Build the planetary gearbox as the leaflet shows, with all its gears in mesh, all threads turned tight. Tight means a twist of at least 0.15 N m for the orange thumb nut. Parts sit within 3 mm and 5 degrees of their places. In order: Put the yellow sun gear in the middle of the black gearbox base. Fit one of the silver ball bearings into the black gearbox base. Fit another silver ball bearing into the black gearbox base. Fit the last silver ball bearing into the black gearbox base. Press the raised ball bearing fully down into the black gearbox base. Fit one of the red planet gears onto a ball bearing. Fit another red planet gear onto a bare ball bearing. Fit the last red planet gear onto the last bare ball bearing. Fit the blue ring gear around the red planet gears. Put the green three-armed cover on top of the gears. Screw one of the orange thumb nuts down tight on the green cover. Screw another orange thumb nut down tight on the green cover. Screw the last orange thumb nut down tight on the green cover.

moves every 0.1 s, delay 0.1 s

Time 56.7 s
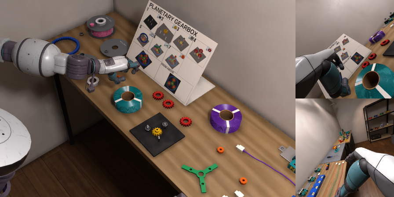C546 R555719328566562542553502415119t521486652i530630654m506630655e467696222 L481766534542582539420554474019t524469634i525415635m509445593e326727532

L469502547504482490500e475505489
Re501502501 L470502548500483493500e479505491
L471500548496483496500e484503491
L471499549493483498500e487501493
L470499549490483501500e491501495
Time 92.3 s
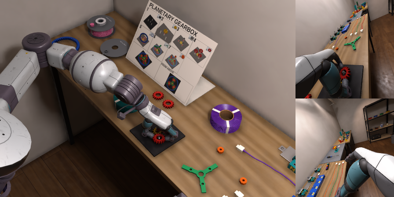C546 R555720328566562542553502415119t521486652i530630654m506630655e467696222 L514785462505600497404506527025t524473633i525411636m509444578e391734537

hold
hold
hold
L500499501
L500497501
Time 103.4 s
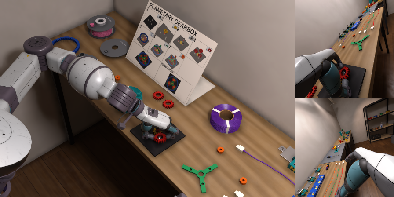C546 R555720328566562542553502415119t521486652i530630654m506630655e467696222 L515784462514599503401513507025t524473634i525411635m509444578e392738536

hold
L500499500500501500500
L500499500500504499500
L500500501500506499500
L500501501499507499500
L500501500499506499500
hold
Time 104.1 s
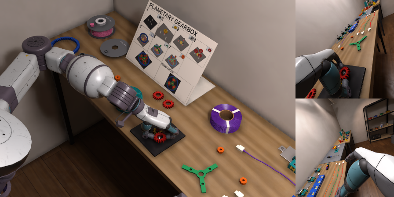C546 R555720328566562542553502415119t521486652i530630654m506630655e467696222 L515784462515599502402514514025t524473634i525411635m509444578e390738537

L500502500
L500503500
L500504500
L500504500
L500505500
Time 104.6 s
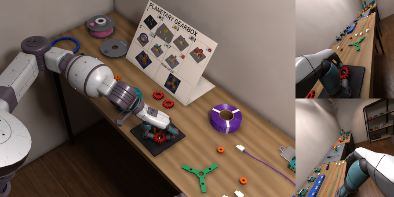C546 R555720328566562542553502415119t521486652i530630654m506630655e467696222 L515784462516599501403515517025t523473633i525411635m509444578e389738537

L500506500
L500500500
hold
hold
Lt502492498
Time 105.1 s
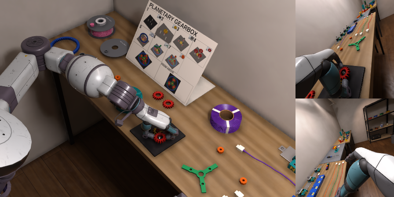C546 R555720328566562542553502415119t521486652i530630654m506630655e467696222 L515784462515599501403515517025t523473633i525411635m509444578e389738537

hold
hold
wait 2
L500502500
L500504500
L500505500
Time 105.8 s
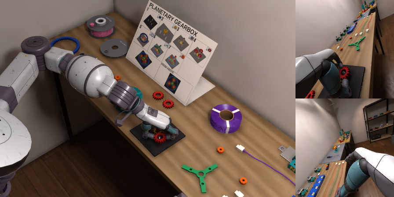C546 R555720328566562542553502415119t521486652i530630654m506630655e467696222 L515784462515599501403515517025t524473633i525411635m509444578e389738537

L500507500
L500508500
L501500500
hold
L501501500
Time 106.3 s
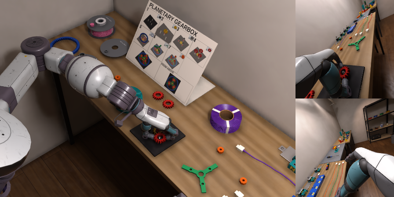C546 R555719328566562542553502415119t521486652i530630654m506630655e467696222 L515785462515599501403515517024t524472632i525410635m509444578e389739537

hold
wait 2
L500500500
L500498500
hold
hold
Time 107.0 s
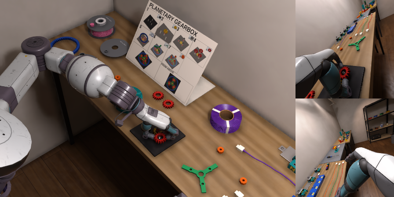C546 R555720328566562542553502415119t521486652i530630654m506630655e467696222 L515784462515599501403515517025t525473633i525411635m509444578e389739537

hold
L499500501499501501500
L499500501497501501500
L499500501497501500500
L499502501498500500500
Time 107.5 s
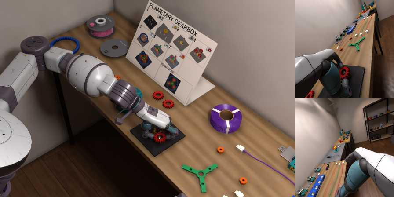C546 R555720328566562542553502415119t521486652i530630654m506630655e467696222 L515784462515599498403515518025t525473633i525411635m509444578e389739537

L500503500
L500503500
L500503500
L500504500
L500505500
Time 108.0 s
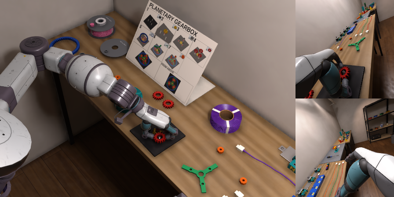C546 R555720328566562542553502415119t521486652i530630654m506630655e467696222 L514785462515599497403515517025t525472633i525411635m509444578e388739537

L500506500
L500500500
hold
hold
hold
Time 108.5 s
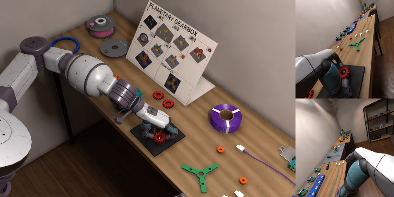C546 R555720328566562542553502415119t521486652i530630654m506630655e467696222 L514785462515599497403515517025t525472633i525411635m509444578e388739537

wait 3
L500502500
L500504500
L500505500
L501507500
L501509500
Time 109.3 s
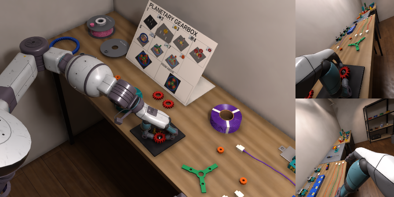C546 R555719328566562542553502415119t521486652i530630654m506630655e467696222 L514785462515599497403515517024t525472632i525410635m509444578e388739537

L500500500
hold
L501501500
hold
hold
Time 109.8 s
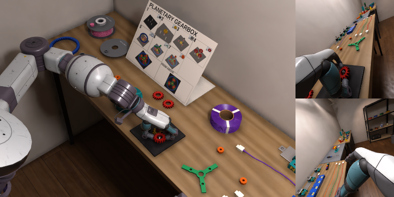C546 R555720328566562542553502415119t521486652i530630654m506630655e467696222 L514785462515599497403515517025t525473633i525411635m509444578e388739537

hold
L501499500
L500497500
L500497500
hold
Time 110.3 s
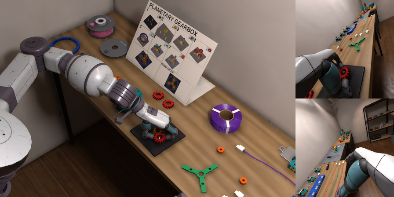C546 R555720328566562542553502415119t521486652i530630654m506630655e467696222 L514784462515599497403515517025t525473633i525411635m509444578e388739537

hold
hold
L500500500500502501500
L501500500500504501500
L501499500500506502500
L500499499500507502500
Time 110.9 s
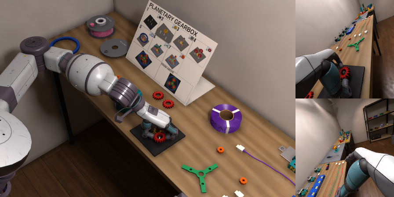C546 R555720328566562542553502415119t521486652i530630654m506630655e467696222 L514784462513599497403514521025t525473633i525411635m509444578e388739537

L500499499500506502500
hold
L500501500
L500502500
L500502500
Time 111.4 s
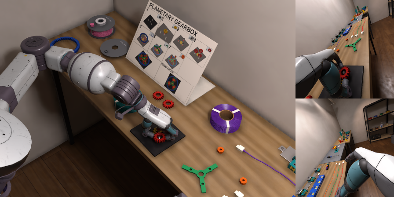C546 R555720328566562542553502415119t521486652i530630654m506630655e467696222 L514784462511599496405512527025t525473633i525411635m509444578e389738537

L500503500
L500503500
L500503500
L500502501t499493499
L500503501
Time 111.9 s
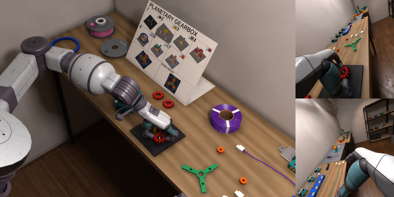C546 R555720328566562542553502415119t521486652i530630654m506630655e467696222 L514785462511599496405512527025t525473633i525411635m509444578e389739537

L500504500
hold
hold
hold
hold
L501501500
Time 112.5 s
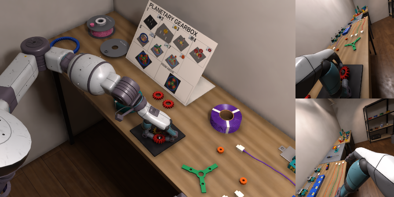C546 R555720328566562542553502415119t521486652i530630654m506630655e467696222 L514786462511599496404512527025t524473633i525411635m509444578e389739537

hold
L501501499
hold
hold
Lt501492498i501507499
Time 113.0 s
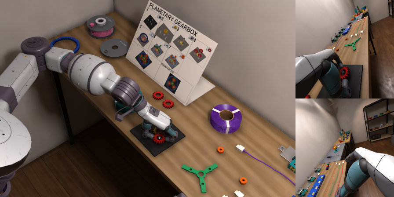C546 R555720328566562542553502415119t521486652i530630654m506630655e467696222 L514786461511599496404512527025t523473634i525411635m509444578e389739537

hold
Lt501494499i501505499
Lt500498499i500502499
Lt500501500i500500499
Li500500499
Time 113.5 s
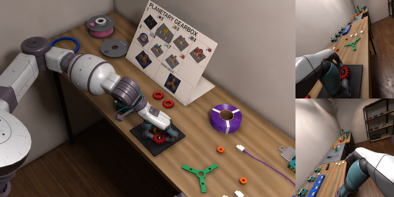C546 R555719328566562542553502415119t521486652i530630654m506630655e467696222 L514786461511599496404512527025t524473633i525411635m509444578e389739537

Lt500502500i500499500
hold
L500501500t499503502i499497501
Lt498504503i499495503
Lt497505504i499497503
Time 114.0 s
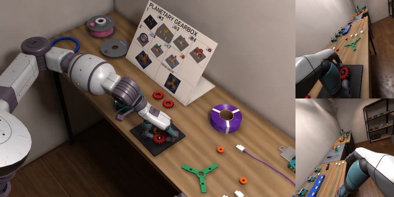C546 R555720328566562542553502415119t521486652i530630654m506630655e467696222 L514786461511599496404512527029t523476634i524408636m509444578e389739537

Lt497505504
Lt498505504
L500502501t498505504
L500501502t499506503
hold
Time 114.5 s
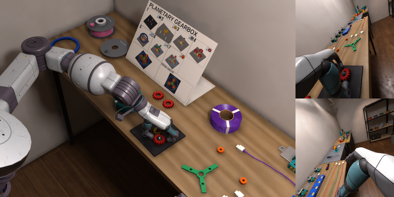C546 R555720328566562542553502415119t521486652i530630654m506630655e467696222 L514785461511599496404511527032t521477637i524406638m509444578e389739537

Lt501506502
hold
Lt502505501
L499502500t501507503i500498502m500501503
L499491500499498500500m500501507
L499480503499493500500t501507503m500500507e499490501
L500475516499482501500t501501500m500500508e497487502
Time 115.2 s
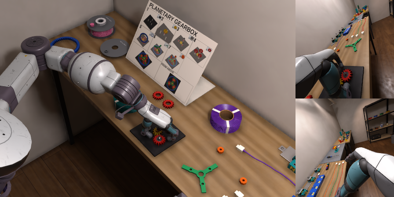C546 R555720328566562542553502415119t521486652i530630654m506630655e467696222 L514782461510599496404511525039t522484640i524404640m509445583e389738537

L500477530498472502500t501496499m500500507e495488502
L500486540498467503500t500495499i499500501m500501506
L500492546499466503500t500496499m500500504
L500498549499465503500m500500502
L500500549499465503500
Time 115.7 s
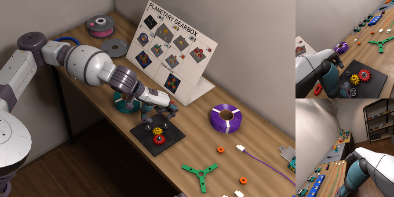C546 R555720328566562542553502415119t521486652i530630654m506630655e467696222 L514774480508600497404507474035t523480640i523404641m509446592e387734538

L500500549500465503500e506496499
L500500549501466503500e508495499
L500500549501466502500e511497498
L500502548501465502500e515499497
L501504546501465503500e519500496
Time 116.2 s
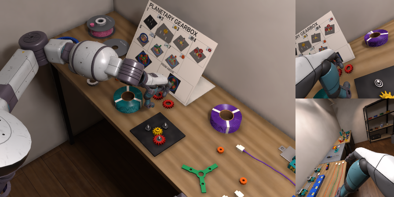C546 R555720328566562542553502415119t521486652i530630654m506630655e467696222 L513774505505600499437502423035t523480639i523404641m509446593e389733537

L501508543502465503500e522502495
L501515533502465503500e527505493
L501519521502467502500
L501518509502478502500
L500515503502490502500
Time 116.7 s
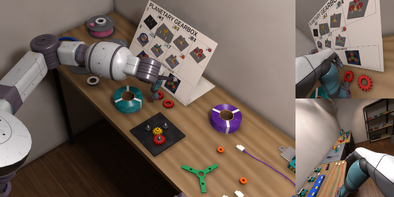C546 R555720328566562542553502415119t521486652i530630654m506630655e467696222 L513780522502600501491502400035t523480639i523404641m509446593e400734535

L500509501501497501500
hold
L500501499
hold
hold
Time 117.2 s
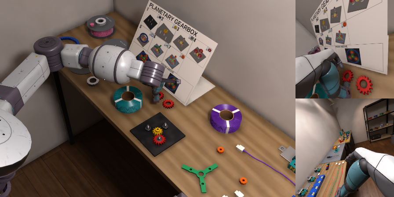C546 R555720328566562542553502415119t521486652i530630654m506630655e467696222 L513783523501600502496503400035t523480639i523404641m509446593e403736534

hold
L500501500
L500502500
L500503499
L500504499
L500506500
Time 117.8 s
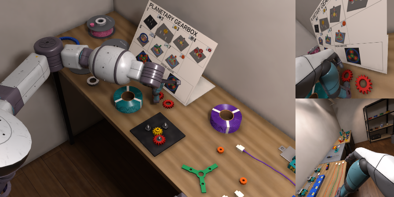C546 R555720328566562542553502415119t521486652i530630654m506630655e467696222 L513784522500600503496503400035t523480639i523404641m509446593e403737533

L500506500
L500506500
L500505500
L500504500
L500503500
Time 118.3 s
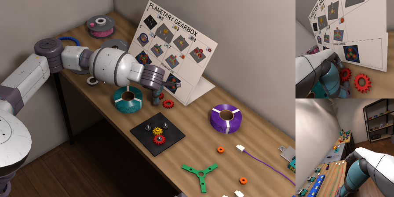C546 R555720328566562542553502415119t521486652i530630654m506630655e467696222 L513787522500600502496503400035t523480639i523404641m509446593e403738533

L500503500
L500504500
hold
L500500501
L500500501t500501501
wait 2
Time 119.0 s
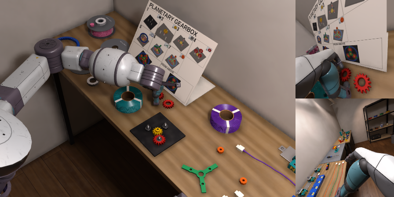C546 R555720328566562542553502415119t521486652i530630654m506630655e467696222 L513787522500600502496502400034t523479639i523404641m509446593e403738533

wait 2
L500503500t501498495i501503495
L500505500t500498499i500502499
L500506500t500495499i500505499m500500497
L500504500t501493499i501507499m500501496
L500505501t501492498
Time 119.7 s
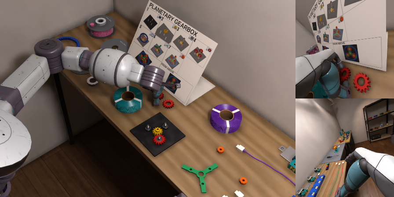C546 R555719328566562542553502415119t521486652i530630654m506630655e467696222 L513788522501600502496502400030t523477637i524407639m509445591e403739533

Lm500500496
L500502501m500500496
L500495501i500503499m500500496
L500485499t500495499m500500496
L498475493500501500500m500500496
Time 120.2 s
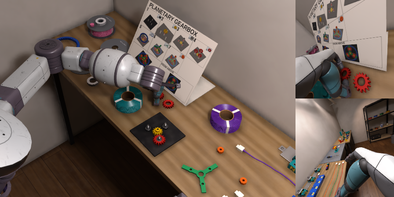C546 R555720328566562542553502415119t521486652i530630654m506630655e467696222 L513787522500600502496502400025t524474636i524410638m509446585e403739533

L496470483500503501500m500500496
L492475470500504501500t501494496i501506495m500500497e504483500
L490484459500505500500m500499497e504471500
L489492454500505500500i501506496e504465500
L488496452499505500500t500492498i501508498m500498498e508463497
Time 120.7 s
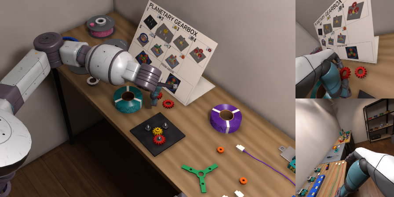C546 R555720328566562542553502415119t521486652i530630654m506630655e467696222 L510776509501600503489503401025t524473633i525410635m509445580e404731533

L488499451499504501500e511461495
L489500452499504501500e516460491
Re500501500 L489501452499504501500e517459489
L489503454499505501500e517460487
L491507462499504500500e516467487
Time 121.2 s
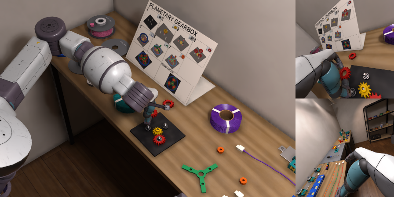C546 R555720328566562542552502415119t521486652i530630654m506630655e467696222 L504776484501600503482503402025t524473633i525411635m509444578e411712530

L493514473499504501500e513488492
L496516487e508500496
L499515496e504504499
L500509500e502506500
L501502500e501504500
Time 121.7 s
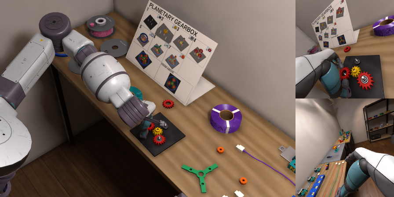C546 R555720328566562542553502415119t521486652i530630654m506630655e467696222 L502782474500600502477502403025t524473633i525411635m509444578e417705527

hold
hold
hold
L500500500500500499500
L498500500499498498500
L497501499499497497500
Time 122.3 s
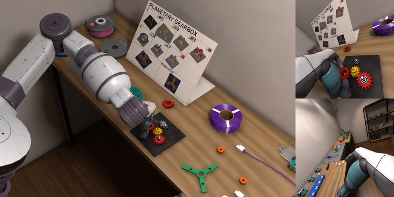C546 R555720328566562542553502415119t521486652i530630654m506630655e467695222 L502783474500600502477502403025t524473633i525411635m509444578e417706527

L498501499499497498500
L500502500
L500502500
L500503500
L500502500
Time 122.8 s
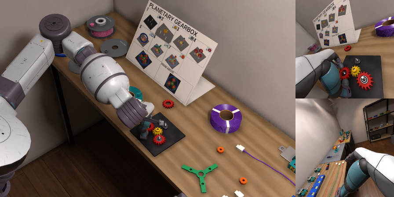C546 R555720328566562542553502415119t521486652i530630654m506630655e467695222 L501783474503600501481501402025t524473633i525411635m509444578e416707527

L500502500
L500503500
L500504500
L500505500
L500506500
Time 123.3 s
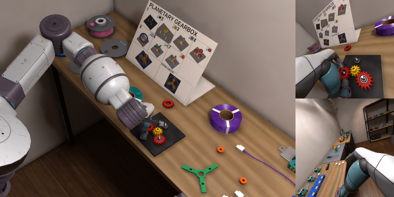C546 R555720328566562542553502415119t521486652i530630654m506630655e467695222 L501784474503600501481501402025t524473633i525411635m509444578e416707527

L500506499
L500499500
hold
hold
L500500499
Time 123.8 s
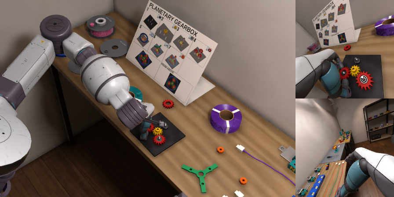C546 R555720328566562542553502415119t521486652i530630654m506630655e467695222 L501785474503600501481501402025t524473633i525411635m509444578e416708527

hold
hold
hold
hold
L500501500
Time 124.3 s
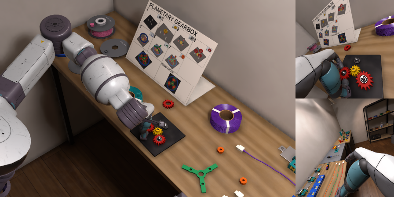C546 R555720328566562542553502415119t521486652i530630654m506630655e467695222 L501785474503600501481501402025t524473633i525410635m509444578e416708527

L500502500
L500503500
L500503500
hold
L500502499
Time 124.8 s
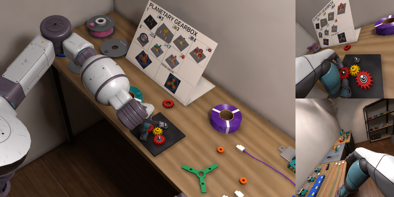C546 R555720328566562542553502415119t521486652i530630654m506630655e467695222 L501786474503600501481501402025t524473633i525411635m509444578e416708527

L500502499
hold
hold
L500500500t502492498i501507499
hold
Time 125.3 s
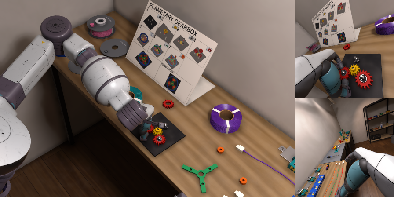C546 R555720328566562542553502415119t521486652i530630654m506630655e467695222 L501786474503600501481501402025t524472633i525410635m509444578e416709527

Lt501496499i501504499
Lt499500500i500501499
Lt499501500i500500499
Lt499501500
Lt500501500i500499500
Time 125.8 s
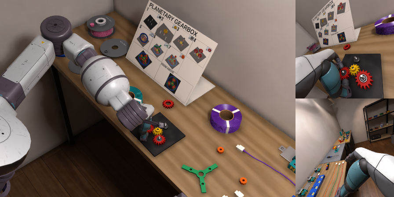C546 R555720328566562542553502415119t521486652i530630654m506630655e467695222 L501786474503600501481501402026t524473634i525409635m509444578e416709527

Lt500502500
Lt498505503i499496503
Lt498505504i499496504
Lt500503503
Lt499501501i499497503
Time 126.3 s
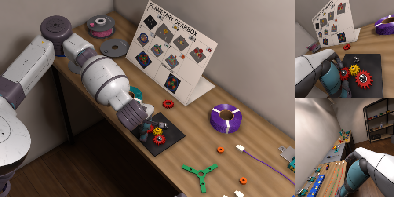C546 R555720328566562542553502415119t521486652i530630654m506630655e467695222 L501786474503600501481501402032t522477636i524406637m509444578e416709527

L500497500t499502503i499496504m500501504
L500486500t498502503i499496504m500501507
L502476504500506500500t500502502i499497503m500500507
L506473510500519501500t502500501i500501500m500500507e474486509
L511479518500529501500t502500500i500502499m500500507e462491514
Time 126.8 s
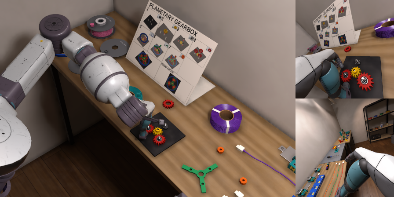C546 R555720328566562542553502415119t521486652i530630654m506630655e467695222 L502780474503600501478502403036t521480639i523402642m509445584e415707528

L516486526500533500500m500501506e456500516
L520494531500534500500i500501499m500501504e456508516
L521498533500535499500e456509514
L522499533500535499500m500500501
L521500533500535499500m500500501
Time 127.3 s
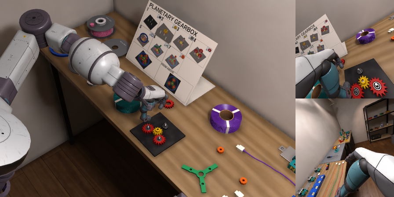C546 R555719328566562542553502415119t521486652i530630654m506630655e467696222 L510774487501600500429501430035t523480639i523404641m509446592e395706534

L521500533499534499500
L521502532499533499500e484509504
L520504530499532498500e491505502
L518506526500531498500
L515508523500530498500
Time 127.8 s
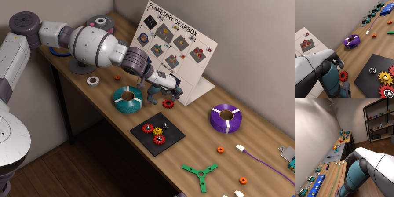C546 R555719328566562542553502415119t521486652i530630654m506630655e467696222 L520775503501600500401500483035t523480639i523404641m509446593e385710537

L511512517500531499500
L507516511500530499500
L504516505500522499500
L501514502499511499500e504508500
L500508500e501502500
